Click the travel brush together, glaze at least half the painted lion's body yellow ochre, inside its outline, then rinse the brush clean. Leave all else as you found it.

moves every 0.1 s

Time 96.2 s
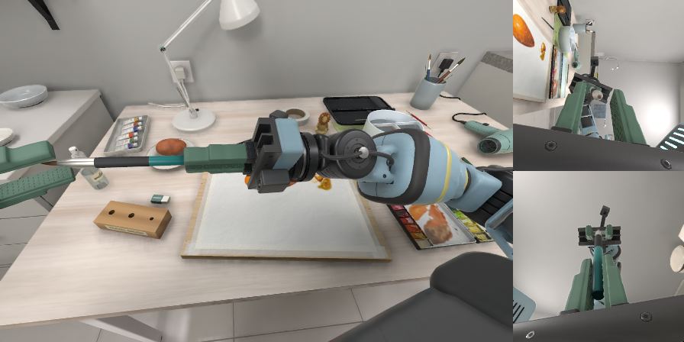C545 R475544301403486479480593531011e602574309 L446541295580505560516402486029e363557198 E479545

R485498497 L517503504
R489499498 L511502502
R493499499 L507501501
hold
R499500500
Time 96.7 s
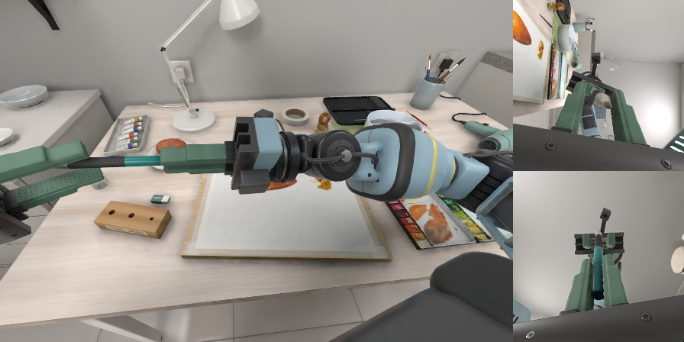C545 R469544300403486479480593532011e598569313 L451542297580505560516402486029e363556203 E479545

hold
hold
L500500500500500500471
hold
hold
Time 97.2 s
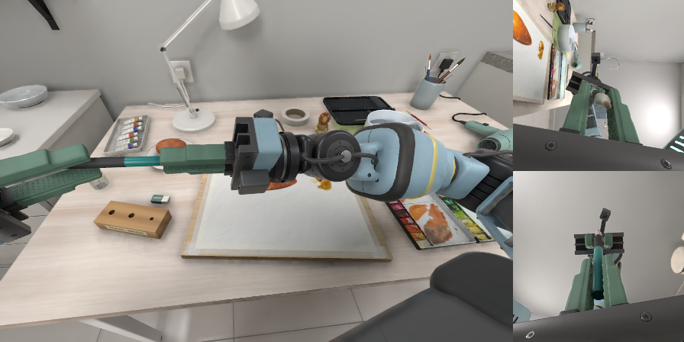C545 R469544300403486479480593532011e598569313 L451542297580505560516402486013e363556203 E479545

hold
hold
hold
R500500500500500500521
hold
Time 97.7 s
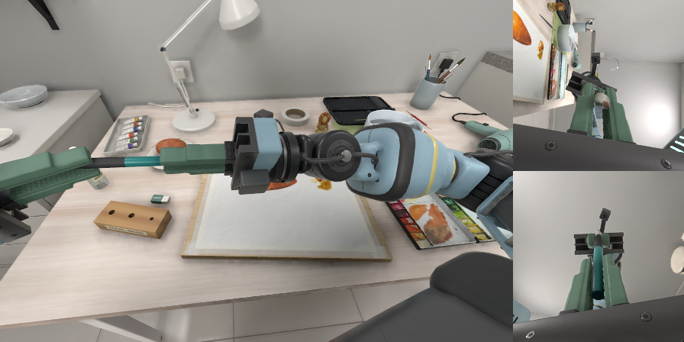C545 R469544300403486479480593532019e598569313 L451542297580505560516402486011e363556203 E479545

hold
hold
R503500500
R508501501
R517502504 L499500500
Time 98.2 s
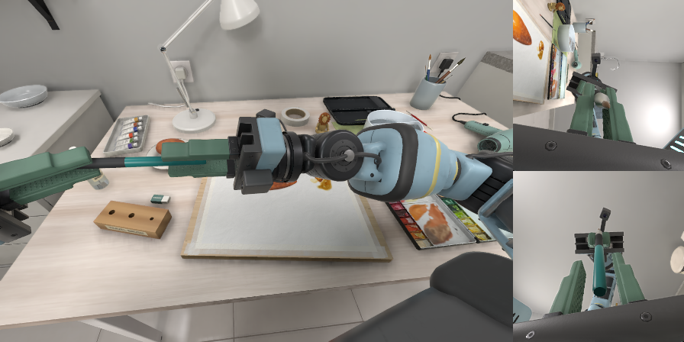C545 R471544300403486479480593532032e599570312 L451542297580505560516402486011e363556203 E479545

R526504506 L497500499
R530505508501501500500 L493500499500500501500
R530505510502503500500 L489500499499500502500
R523505514503506499500 L487502502498500505500
R514505519505510497500 L487506506497499510500
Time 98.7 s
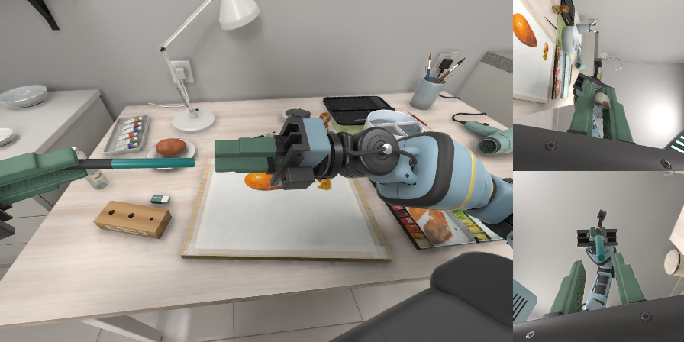C545 R485547305402488484483592535032e611576302 L447542297580509560520403487011e363555200 E479545

R507504519505511496500 L489507508497499511500
R503502514504508497500 L492506506497499508500
R501501509503506498500 L495505504498499506500
R500501508502505498500 L496503504498499505500
R501501507502505498500 L497503503498499505500
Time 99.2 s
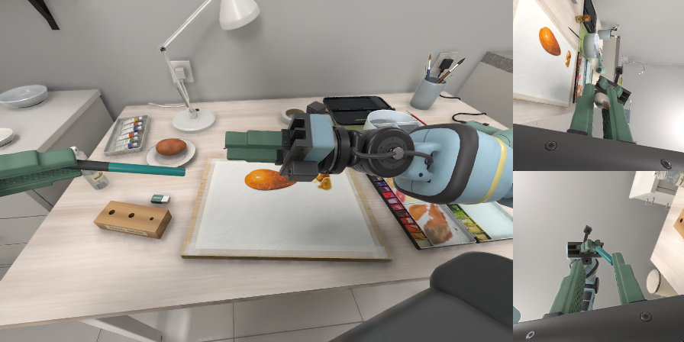C545 R487548312400493497493590543032e617564302 L443545299576523560534406492011e363551202 E479545

R500502507502505498500 L497503503499499505500
R500502507503505498500 L496503503499499505500
R500500506503504499500e503468503 L495504504498499505500
R501500506502504499500e501468502 L495504504498499506500
R502502508502505498500e498464502 L496504504498500506500
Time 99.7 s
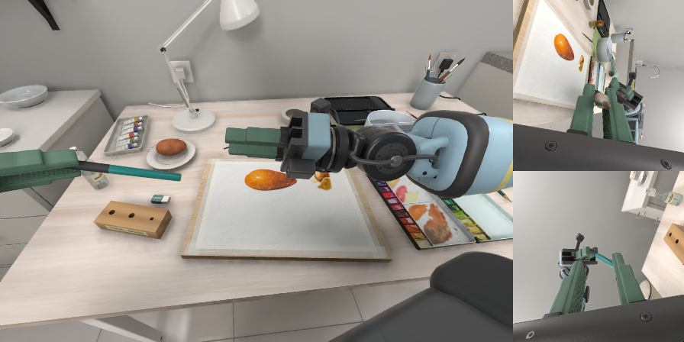C545 R487548316400495505498588547032e618548304 L441547301573532561543410496011e363549204 E479545

R503502511503506498500e498468501 L496504504498500506500
R502502511503506498500e499478500 L495505505498499506500e501495506
R502502510502506497500e498484500 L494504505498499507500e501491505
R501502509503506497500 L492507507497499510500
R501502509503506498500 L489510510496498514500
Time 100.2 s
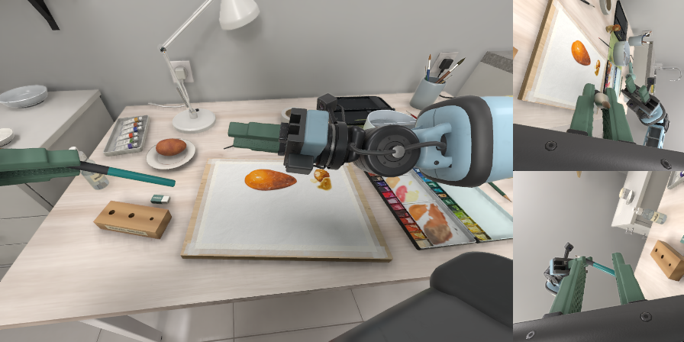C545 R488549321401499516507585551032e617536304 L438550304567544560555417500011e363546207 E479545

R501501507502504499500 L486511512495497517500
R501501503 L485512512494497518500
L485511511494498518500
L485511511494498518500
L485510512495498517500
